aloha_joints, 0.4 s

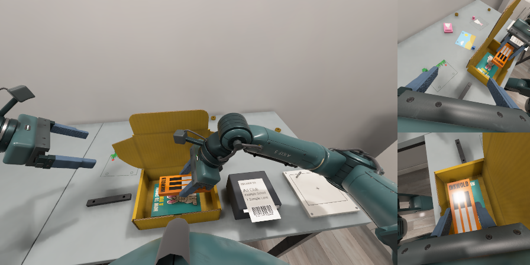R joints 56 34 -63 126 -106 79 -6, 339 3 111, 2 53 -85, 100 -3 0, 51. L joints 20 61 2 125 -85 82 -21, 407 242 209, 34 -61 -71, -87 -49 -1, 110. Torso joints 403. Base. Head -7 41. Camera 113 -10 489, 75 -9 -66, -12 -99 0
[0.346, 1.064, 0.026, 2.176, -1.477, 1.438, -0.368, 1.00, 0.978, 0.587, -1.098, 2.200, -1.857, 1.375, -0.110, 0.46, 0.403, 0.000, 0.000, 0.000, -0.120, 0.720]

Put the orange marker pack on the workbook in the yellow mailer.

[0.345, 1.063, 0.028, 2.175, -1.476, 1.438, -0.369, 1.00, 0.987, 0.540, -1.111, 2.173, -1.864, 1.376, -0.109, 0.43, 0.403, 0.000, 0.000, 0.000, -0.119, 0.719]
